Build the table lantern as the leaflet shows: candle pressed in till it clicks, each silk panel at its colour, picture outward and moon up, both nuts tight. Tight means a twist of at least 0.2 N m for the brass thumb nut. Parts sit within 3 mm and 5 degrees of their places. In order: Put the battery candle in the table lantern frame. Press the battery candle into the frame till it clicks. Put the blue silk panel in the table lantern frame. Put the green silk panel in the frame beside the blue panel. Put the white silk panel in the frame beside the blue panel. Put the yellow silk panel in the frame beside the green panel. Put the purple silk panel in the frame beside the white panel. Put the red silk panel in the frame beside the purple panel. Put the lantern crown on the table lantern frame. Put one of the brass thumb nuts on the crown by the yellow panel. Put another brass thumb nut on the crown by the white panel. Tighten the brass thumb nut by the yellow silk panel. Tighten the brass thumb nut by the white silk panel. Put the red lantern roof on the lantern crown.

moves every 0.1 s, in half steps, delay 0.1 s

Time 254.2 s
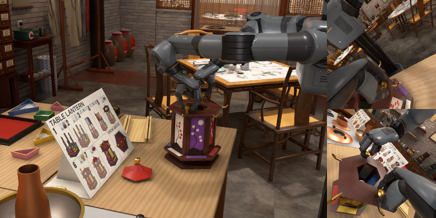C519 R544611622499600500408500460021t515527623i525565625m506565625r486543556e616543705 L525611583499600499400499492022t516473624i525435624m506435625r486457556e556544520

R502500499500438500500t500495500i500504500m500505500r500499502e505460502 L502498499500400500500t501504500i500495500m500495500r500501502e525476428
R502500499500438500500t501496500i500504500r500498506 L504498498502398499500i501494501r500501505
R503498501499438498500t502498500m500502500r500497507 L502498499502398499500i500497501r500502506
R501500502499440498500t502500500r500498506 L503500497500400500500t499500500r500502506e542476425
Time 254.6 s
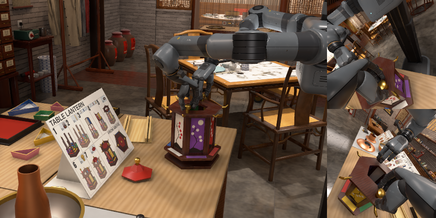C519 R544611622500600501435500424030t515523623i526569625m506570625r487541561e615535704 L525611583500600499433499426031t517477624i526429625m506430625r487459561e563540504

R498500501498440501500r500500505 L501500497500400500500t500499500i500501500r500501505
R500498500498440501500t501501500 L500500500500400500500t500499500e548460440
R502498499499448498500 L501500502501412502500
R502498499499454498500 L503500501501424502500r500500501e533460470
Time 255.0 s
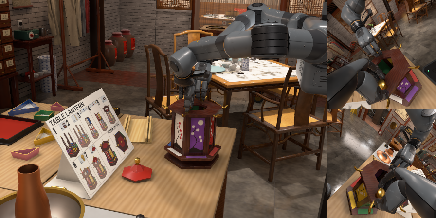C519 R544611622499600500472500404029t517524623i526570625m506570625r487540566e612535702 L525611582500600498497498400030t517476624i526430625m506430625r487460566e572533492

R501500502500458500500 L503500501501432502500
R498500501500460500500 L503498501501436502500
R500500500500460500500 L503500503502438499500e517510479
R500500500500462500500 L503500501500438500500e514538477
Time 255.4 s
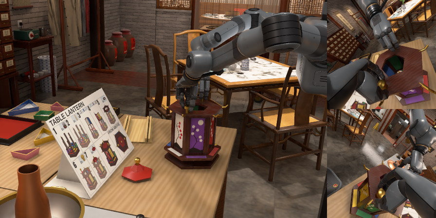C519 R544611622499600499503499400029t517524623i526570625m506570625r487541566e607541699 L526611583501600499544499410029t517476624i526430625m506430625r487460566e576529488

R498500501502458499500 L503502501498428501500e506560480
R498500501502450499500 L498500501501416502500
R498500501500444500500 L498500501501408502500
R500502500500442500500 L499500503499402503500
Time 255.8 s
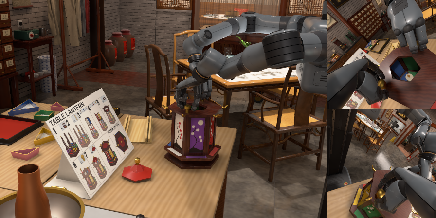C519 R544611622500600499538500407029t517524623i526570625m506570625r487541566e601544693 L526611583502600500587498450029t517476624i526430625m506430625r487460566e576540487

R498500501500456500500 L497498503499426503500
L499500503499464503500
R500498500502496499500
hold
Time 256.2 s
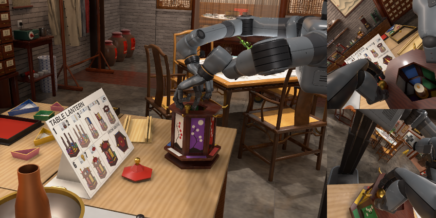C519 R544611622500600499555500417029t517524623i526570625m506570625r487541566e598546689 L525611583500600500599500483029t517476624i526430625m506430625r487460566e572544491

R502500499500500500500
hold
Rt500503500i500495500m500496500 L500500500499502498500t500497500i500505500m500504500
R500500500500504500500t500509500i499494500m500494500 L500500500499506498500t500491500i499506500m500506500
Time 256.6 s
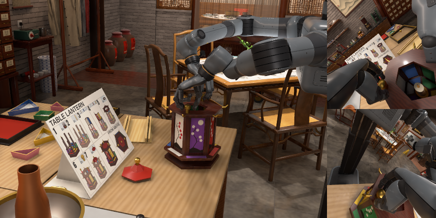C519 R544611622500600499556499417027t517525623i525569625m506569625r487541566e598546689 L526611583500600500598500482028t517475624i525431625m506431625r487460566e572544491

R500500500500510500500t500504500i499493500m500494500 L500500500500508500500t500495500i499506500m500506500
R502498499500512500500t500504500i499494499m500494499 L502500499502510499500t500496500i500502499m500506499
R502498499500510500500t501508498i500494498m500495498e506490508 L502500499500510500500t501492498i500506498m500505498
R500500500500510500500t503524492i499488496m500489495r500500497 L503500501500510500500t502477492i499514496m500511495r500499498
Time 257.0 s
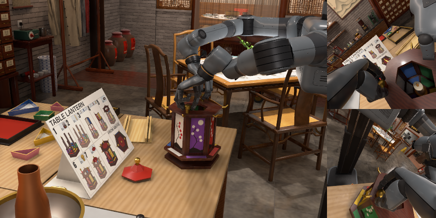C519 R544611622500600499549499413019t516528624i525563625m506564625r487541566e599545690 L525611583501600500597499475020t517471624i525435625m506435625r487460566e573543490

R499500503500510500500t505537483i499482493m500483491 L503500501500510500500t504465484i498520493m500517491r500500497
R500498500500510500500t505537482i498481492m500482491r500500497 L503498501500512500500t503468486i498519493m500516492r500500497
R502498499500510500500t506537483i498479492m500481491r500500497 L502498499500510500500r500500497
L500498500500506500500r500500497
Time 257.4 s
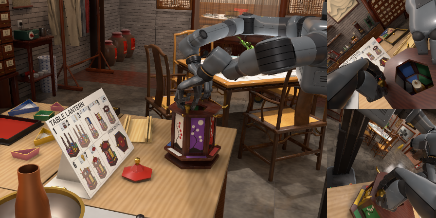C519 R544611622500600499543499410016t515531623i525563625m506564625r487541562e600545692 L526611583501600500595499468017t517469623i525436625m506436624r487460563e574543489

Rr500500497 Lr500500497
Rt507535484i498481493r500500497
Rt507533485i499482493m500483492 Lt504470487i499518494r500499497
R500498500t507531487i499483494m500484493r500501498
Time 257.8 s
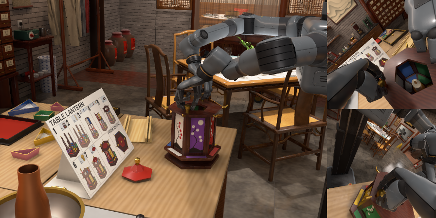C519 R544611622500600499542499409016t515530623i525563625m506564625r487541559e600545692 L526611583501600499595499467017t517469623i525436625m506436624r487459559e574543489

Rt507530488i499484494r500501498
Rm500485493 Lt504471488i499517494m500515494r500499498
R500496500t506529488r500501499 L502496499
Rt506528489i499485495
hold
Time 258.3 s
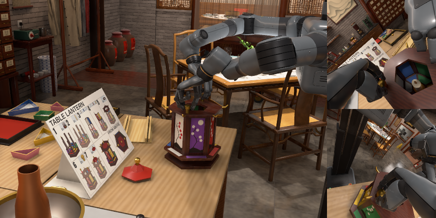C519 R544611622500600499543499410016t516530623i525563625m506564625r486542557e600545692 L526611583501600499595499467017t517469623i525436625m506436625r487458556e574543489

R500496500501502502500
hold
R500496500500506500500 L502498499500508500500
R500496500500512500500 L502498499502522499500
R500496500500516500500m500486494 L502496499502530499500
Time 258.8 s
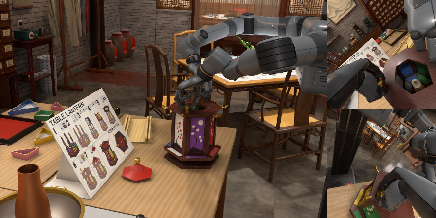C519 R544611622500600500540499408016t515530623i525563625m506564625r486542557e601545693 L526611583500600500593499463017t517469623i525436625m506436625r487458556e575542487

R500496500500518500500 L502496499500532500500
R499496498501518502500 L502496499500534500500t504470486i499518493m500516492r500499500
R499496498501518502500t508527490 L502496499500534500500
R499496498498520501500 L502496499500532500500
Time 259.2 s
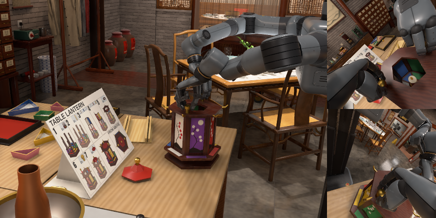C519 R544611622500600500529500404016t515530623i525563625m506564625r486542557e603544695 L526611583501600499581499442017t517469623i525436625m506436625r486457556e577540485

R500496500498520501500 L502496499502532499500t504468486i498519493m500517492
R500496500501514502500 L502496499502524499500t505465484i498520492m500518491
Re501490502 Lt505464483
Lt505465483
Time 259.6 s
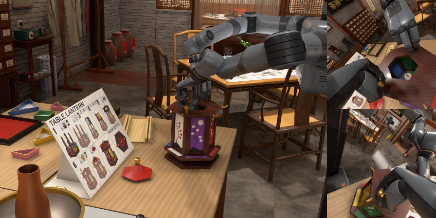C519 R544611622500600500519500402017t515530623i525563625m506564625r486542557e605543696 L525611583501600500568500427017t517469623i525436625m506436624r486457556e578538485

Lt505465484
hold
L502496499498516501500
L502496499498538501500
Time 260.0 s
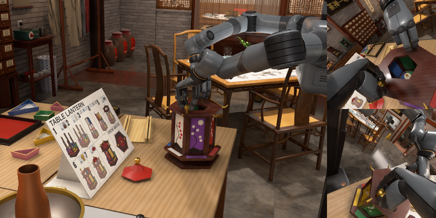C519 R544611622500600500519500402017t515530623i525563625m506564625r486542557e605543696 L525611583501600500567499426017t517469623i525436625m506436624r486457556e578538485

Rt509527490 L502496499500550500500t505466485i498519493m500517492
L502496499502554499500
L502496499500556500500
L502496499500556500500
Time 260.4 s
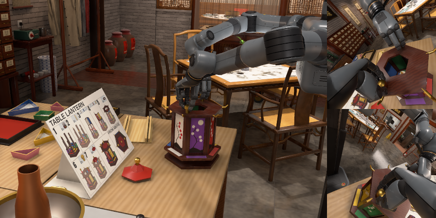C519 R544611622500600500519500402017t515530623i525563625m506564625r486542557e605543696 L525611582500600500536499407017t517469623i525436625m506436624r486457556e576535487

Rt510528489 L502496499500556500500t505467485e482502519
L502496499500556500500
L502496499500556500500
L504496498500556500500
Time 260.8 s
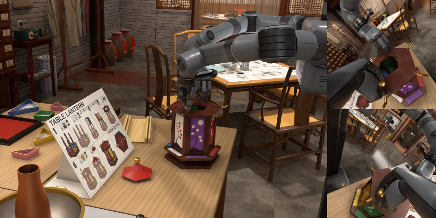C519 R544611622500600500519500402017t516530623i525563625m506564625r486542557e605543696 L525611582500600499496499400017t517469623i525436625m506436625r486457556e572537491

L504496498500556500500e474512531
L502496499500556500500
L503496501500556500500
L504496498500554500500
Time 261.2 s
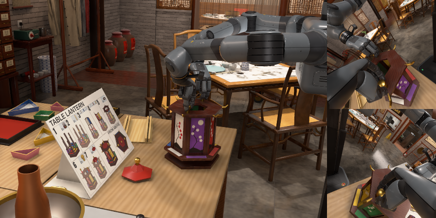C519 R544611622500600500519500402017t516530623i525563625m506564625r486542557e605543696 L525611582500600499456499410017t517469623i525436625m506436625r486457556e566541498

L502496499500554500500
L502496499500556500500
L504494498500556500500t505468486m500516492e478508544
L504494498500556500500
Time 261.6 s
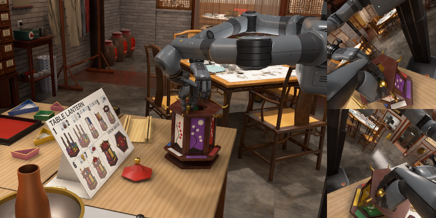C519 R544611622500600500519500402017t516530623i525563625m506564625r486542557e605543696 L525611582500600500423500436017t517469623i525436625m506436625r486457556e561545507

L502496499498554501500
L502496499499554503500
L502494499501556502500e485496541
Rt505529488i499484494m500485493 L502494499500556500500
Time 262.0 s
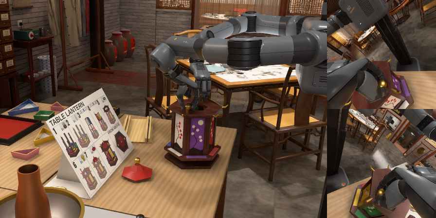C519 R544611622500600500519500402016t520531623i525563625m506564625r486542557e605543696 L525611582499600500404500472017t517469623i525436625m506436624r486457556e558546516

L502496499498540501500
L504494498498518501500
Rt504529488m500484493
hold
